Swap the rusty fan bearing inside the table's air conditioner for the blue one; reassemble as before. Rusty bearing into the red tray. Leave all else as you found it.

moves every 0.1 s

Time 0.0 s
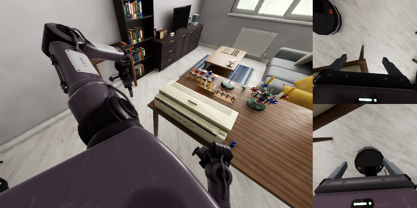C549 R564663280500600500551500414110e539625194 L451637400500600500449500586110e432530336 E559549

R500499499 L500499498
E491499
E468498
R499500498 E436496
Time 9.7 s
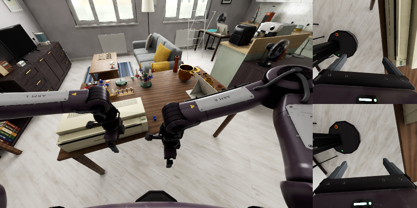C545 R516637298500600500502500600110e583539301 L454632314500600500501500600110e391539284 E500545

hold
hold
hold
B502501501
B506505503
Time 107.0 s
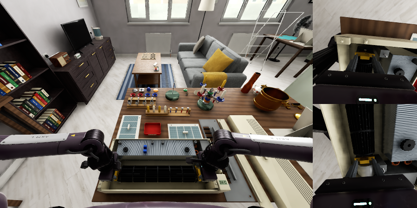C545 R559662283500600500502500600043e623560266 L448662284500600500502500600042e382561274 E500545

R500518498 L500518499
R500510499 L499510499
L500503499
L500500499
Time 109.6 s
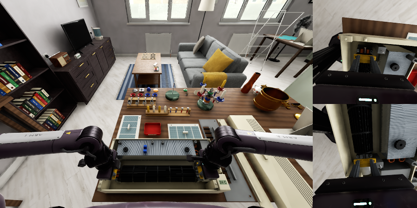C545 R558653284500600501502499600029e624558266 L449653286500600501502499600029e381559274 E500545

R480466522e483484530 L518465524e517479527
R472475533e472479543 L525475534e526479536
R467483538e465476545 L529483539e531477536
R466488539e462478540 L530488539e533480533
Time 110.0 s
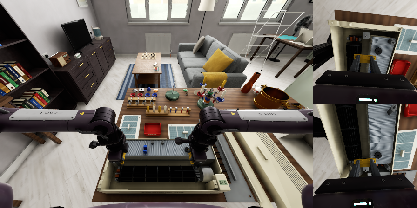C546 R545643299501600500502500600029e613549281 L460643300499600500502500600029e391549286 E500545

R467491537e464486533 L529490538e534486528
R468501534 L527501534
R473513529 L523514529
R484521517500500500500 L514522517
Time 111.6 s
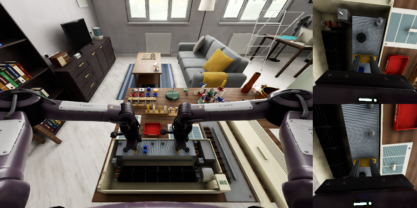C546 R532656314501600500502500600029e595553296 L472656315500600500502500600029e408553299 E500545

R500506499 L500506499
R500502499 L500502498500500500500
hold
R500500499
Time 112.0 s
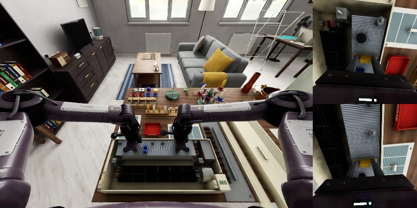C546 R532657314501600499502501600042e595554296 L472657315500600500502500600042e408554299 E500545

hold
hold
hold
R500487499 L500488499
R498476497500500500540e502486499 L498476499500501500500e499494499
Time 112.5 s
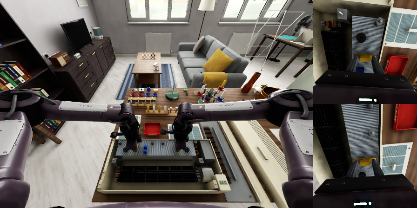C546 R532655314501600500502500600042e595553296 L472655315500600500502500600042e408553299 E500545

R490470487500500500540e497484501 L489467499500504500500e487479492
R480472476500500500540e490488505 L478465498500508500500
R470483467500500500540e481495510 L465474498500512500500
R465497462500500500540e467492515 L454487498500516500500
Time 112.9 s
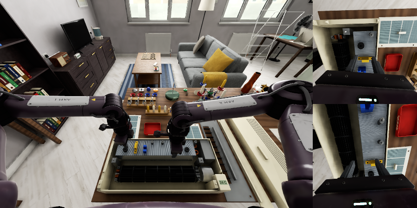C545 R522644303500600500502500600069e591547298 L460641315500600501516499599042e398544293 E500545

R463507460500499500538e459497517 L449494499500518500500
R464513461 L449495499500519500500
R467521462 L450496498500519500500
R472524467 L452494498500518500500
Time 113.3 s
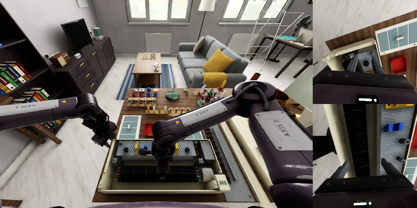C545 R509651289501600500501500600100e574552305 L441641315501600501540499592042e384544276 E500545

R483525478 L453493499500518501500
R494524490 L454494499500518501500
R500515497 L463495499500514501500
R501505499 L474497499500510501500
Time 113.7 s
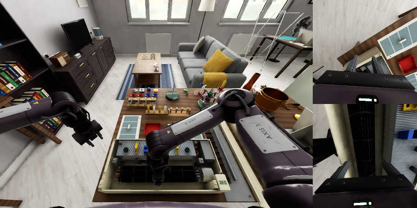C545 R504661283500600500501500600100e566560306 L420639315500600500563499578042e376546262 E500545

L487498499500506501500
hold
L501499499500500500500
L501499499
hold
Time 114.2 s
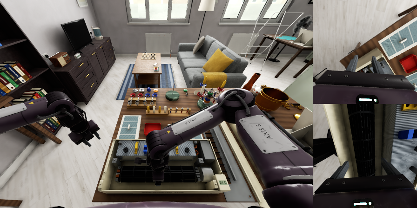C545 R504661283500600500501500600100e566560306 L417638315500600500565500576042e375547260 E500545

hold
hold
hold
R502500499 L502499499
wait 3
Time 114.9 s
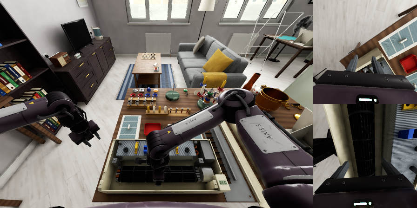C545 R504661283500600500501500600100e566560306 L418638315500600500565500576042e375547260 E500545

R501509499
R501518500
R502523499
R502525499
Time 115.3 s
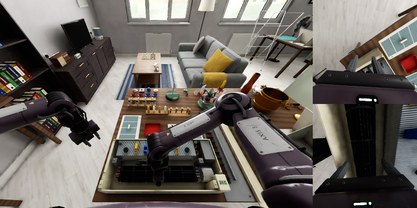C545 R504666283500600500501500600100e566565305 L418638315500600500565500576042e375547260 E500545

R501523499501501501500
R501518499
R500510499500500500500 L501499499
hold
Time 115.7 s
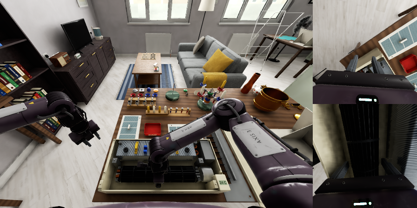C545 R504676283500600500502500600100e565570304 L418638315500600500565500576042e375547260 E500545

hold
R501499499500500500494
hold
hold
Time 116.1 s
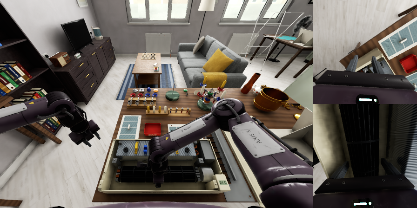C545 R504676283500600500502500600094e565570304 L418638316500600500565500576042e375547260 E500545

hold
R501500500501500500494
hold
R501500499500500501494
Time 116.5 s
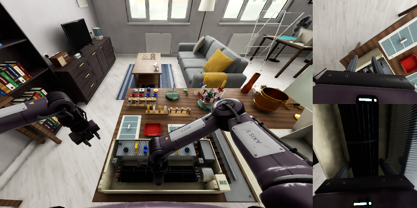C545 R504676283500600501502499600082e565570304 L418638316500600500565500576042e375547260 E500545

hold
R501499499500500500494
hold
R501499499500500500494
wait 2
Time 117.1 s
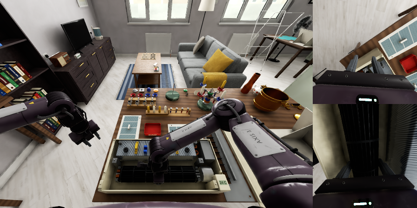C545 R504676283500600500502500600079e565570304 L418638316500600500565500576042e375547260 E500545

R501492499 L501499499500507500500
R500483499e501488503 L501499499500517500500
R500470499e501480504 L501499499500527500500
R501457498e504475503 L501499499500535501500
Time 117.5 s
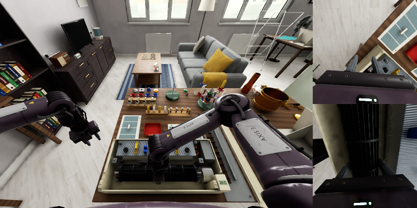C545 R504666283500600500502500600079e566565305 L418638316500600500585500552042e375547260 E500545

R501449499e508471503 L501499498500539501500
R503447500e506461502 L501499498500538500500
R513452503e513456498 L501499499500531500500
R525460506e529463493 L501498500501521500500
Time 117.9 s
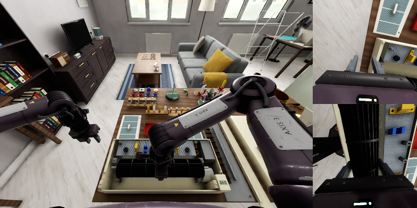C545 R508645284500600501502499600079e570548306 L418638316500600500600500504042e375546260 E500545

R539475510e544477487 L502499499500511500500
R548487513e554486481 L502499499
R553493514e556492475
R552493514e554494470
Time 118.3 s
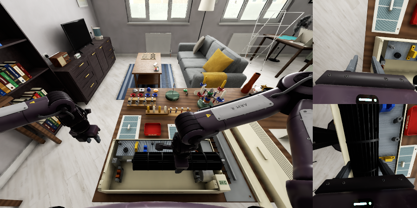C546 R528640290499600500501500600079e593542297 L418638316500600500600500498042e375546260 E500545

R551495514e552496465
R551496513e547499461
R552497514e543501458
R552498514
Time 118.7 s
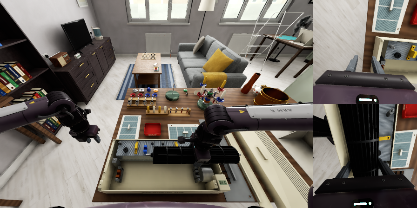C545 R551639296499600500501500600079e614541279 L417638316500600500600500498042e375546260 E500545

R552498514
R553498514
R552498514
R552498514
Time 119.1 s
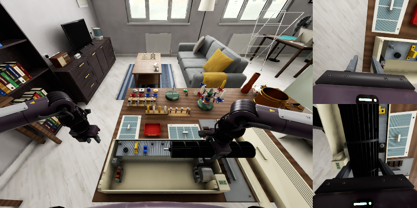C545 R571638302499600500501500600079e626545259 L417638316500600500600500498042e374546261 E500545

R551497515
R549498514
R538502511
R525504507
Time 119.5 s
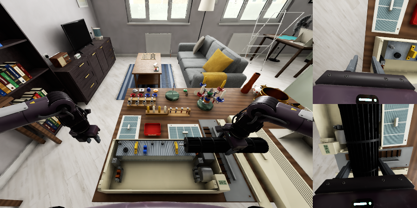C545 R592639308499600500502500600079e630549248 L417638316500600500600500498042e374546261 E500545

R512503503
hold
hold
hold
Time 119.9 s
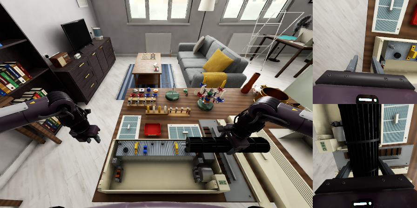C545 R594640308500600500502500600079e630549247 L417638316500600500600500498042e375546261 E500545

hold
R500498499
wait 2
R499498499 L499500498
R498498499 L498500498
hold
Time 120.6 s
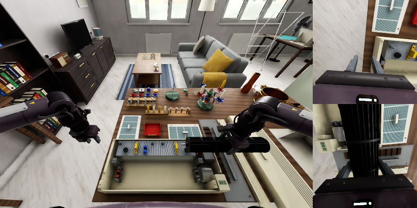C545 R594640308500600500502500600079e630549248 L417638316500600500600500498042e374546260 E500545

hold
hold
L506502493501500500494
L514506485
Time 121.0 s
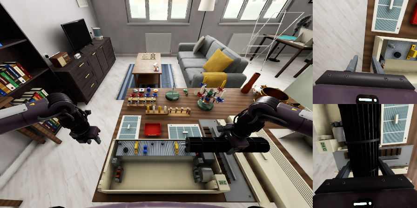C545 R594640308500600500502500600079e630549248 L419639314500600501600500498042e374546260 E500545

L522510476500500500500
L529513470
L532514468
L533514467
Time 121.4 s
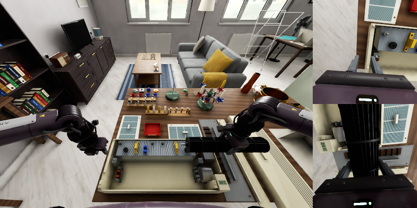C545 R594640308500600500502500600079e630549248 L431645301499600500600501498036e375548262 E500545

L533514467
L532516467e511503524
L530520470e513510527
L526523473e514517525
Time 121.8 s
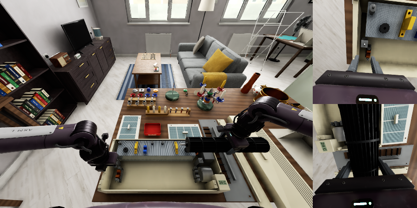C545 R594640308500600500502500600079e630549248 L445653288499600500600501498036e379551272 E500545

L516523483
L506520493
L500513497
hold
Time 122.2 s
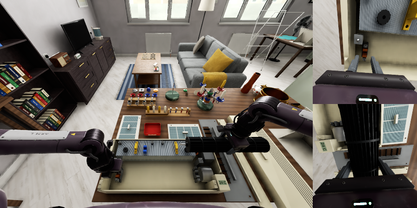C545 R594640308500600500502500600079e630549248 L448661284500600500600500498036e383556277 E500545

hold
hold
hold
L499509500
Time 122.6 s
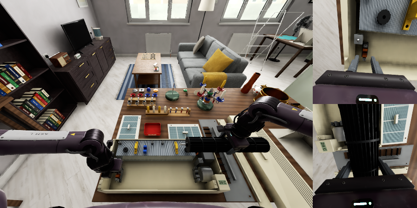C545 R594640308500600500502500600079e630549248 L448660284500600500600500498036e382556277 E500545

L499518500
L499524499
L499525499e502518500
L499523499
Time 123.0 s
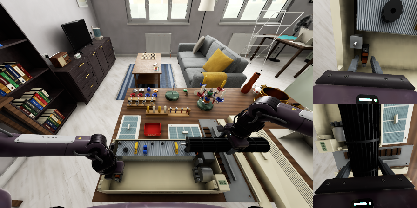C545 R594640308500600500502500600079e630549248 L448672284500600500600500498036e384562278 E500545

L499518499
L499510499
hold
hold
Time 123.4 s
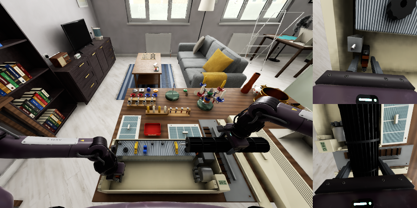C545 R594640308500600500502500600079e630549248 L447675284500600500600500498036e385565278 E500545

L500499499500500499464
hold
hold
L499500499
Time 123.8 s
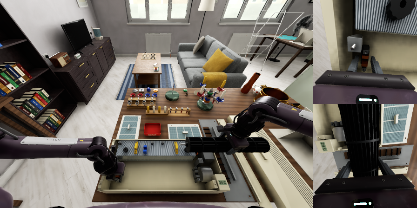C545 R594640308500600500502500600079e630549248 L448675285500600500600500498032e384565278 E500545

hold
hold
hold
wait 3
L499493499
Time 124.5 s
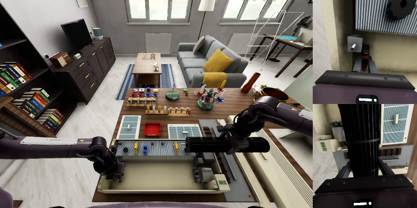C545 R594640308500600500502500600079e630549248 L447675284500600500600500498017e384565277 E500545

L499484499
L500468500
L500454500
R500498498 L501450501
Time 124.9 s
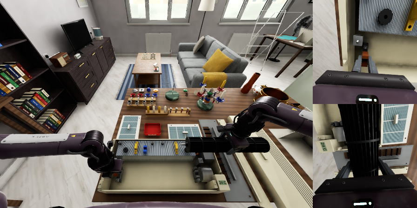C545 R594640308500600500502500600079e630549248 L448660285501600500600499498017e382560275 E500545

L504451507
L512461521e512480518
L520474535
L526482543
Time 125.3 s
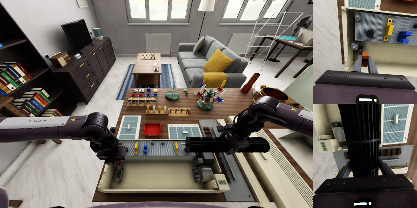C545 R594640308500600500502500600079e630549248 L455646296500600500600500498017e385552281 E500545

L527486545e533482535
L527488545e535481532
L526490544
L527494544
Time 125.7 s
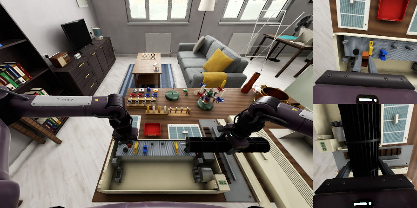C545 R594640308500600500502500600079e630549247 L467641316500600500600500498017e399545294 E500545

L526499545
L525506544
L525513543
L523523539501500500500
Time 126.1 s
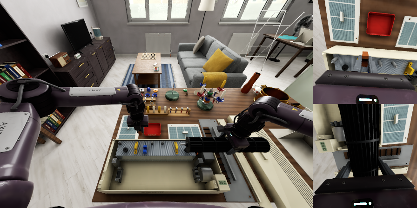C546 R594640308500600500502500600079e630549247 L479645335500600499600500498017e416547303 E500545

L521531535
L520534534
L519534534
L518533533
